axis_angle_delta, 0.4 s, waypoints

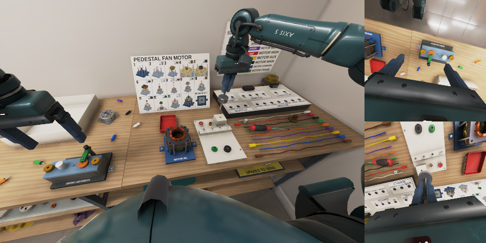R 518 -262 217, 0 0 -100, 0 100 0, 8. L 335 261 230, 0 -1 -100, 0 100 -1, 102. Base. Head -10 45. Camera 110 -14 472, 70 -12 -71, -17 -99 0

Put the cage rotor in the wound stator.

right position: -6.6 14.1 4.3; rotation: -0.84 -0.17 0.52 0.1; gripper: 0.5
left position: 0.0 0.0 0.0
base: 0.0 0.0 0.0
head: 0.1 0.0
